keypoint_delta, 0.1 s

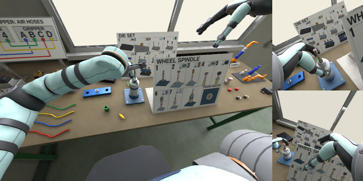R 220 106 297, -47 88 0, -1 0 100, 81, tips 13 -10 103, 18 89 104, 3 90 105. L 3 315 334, 41 91 9, 20 1 -98, 59, tips 14 2 104, 20 -70 105, 5 -69 105. Base. Head -15 44. Camera 492, 3 79 62, 100 -4 0

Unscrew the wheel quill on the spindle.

R501501502499499499499500499t500500500i500500500 L501499502499499505501500493t501491501i500500500m500500500 B500500500 E500500
